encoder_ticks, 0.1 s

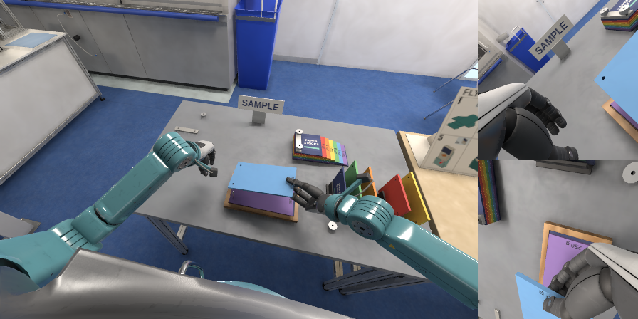R joints 27 45 -60 112 -138 35 -1, 432 -67 127, 54 84 -4, 0 -5 -100, 1, tips 16 37 123, 21 52 123, 5 52 124. L joints 16 27 -28 116 10 -82 35, 447 196 110, 0 0 -100, -100 1 0, 29, tips 15 -25 125, 21 -69 125, 4 -69 126. Torso joints 437. Base. Camera 105 16 636, 60 13 -79, 21 -98 0
2354,2558,1370,3322,476,2446,2038,1,16,37,123,21,52,123,5,52,124,2226,2356,1728,3365,2167,1120,2448,29,15,-25,125,21,-69,125,4,-69,126,437,0,0,2048

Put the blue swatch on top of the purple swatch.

2355,2561,1364,3315,488,2427,2025,0,17,59,114,20,42,118,5,42,120,2226,2356,1728,3365,2167,1120,2448,29,15,-24,124,21,-69,125,4,-69,126,437,0,0,2048
